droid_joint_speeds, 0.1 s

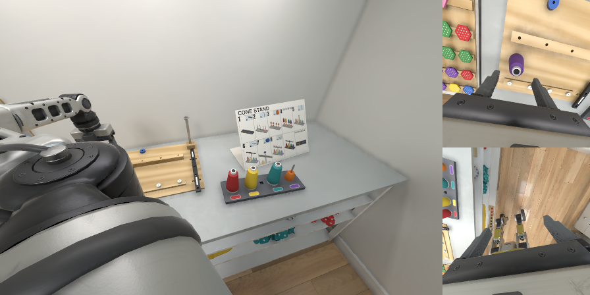R joints 125 42 -98 108 -60 97 -114, 374 -152 391, 0 0 -100, 0 -100 0, 110. L joints 86 126 -100 71 96 -78 8, 40 719 164, 0 0 -100, 89 -45 0, 68. Torso joints 448. Base. Head 49 38. Camera 96 65 554, 51 60 -62, 76 -65 0

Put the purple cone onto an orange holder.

[0.00, 0.00, 0.00, 0.00, 0.00, 0.00, 0.00, 0.00, 0.32, -0.13, -0.70, -0.17, 0.03, 0.45, -0.05, 0.38, 0.000, 0.000, 0.000, 0.00, 0.00, 0.00]
